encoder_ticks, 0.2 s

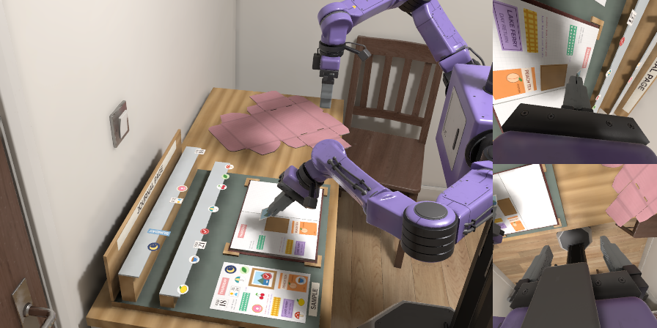R joints 143 24 58 95 106 100 -156, 459 -80 285, 0 0 -100, 0 -100 0, 94. L joints 91 58 82 119 30 80 137, 558 202 89, 59 1 -80, 80 0 59, 0. Torso joints 725. Base. Camera 455 1256 919, 14 -82 -55, -98 -18 2
3677,2319,2704,3134,3253,3189,268,94,3083,2711,2976,3403,2384,2961,3611,0,725,0,0,2048

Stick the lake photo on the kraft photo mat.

3677,2319,2705,3134,3253,3189,269,94,3071,2696,2967,3410,2377,2968,3629,0,725,0,0,2048
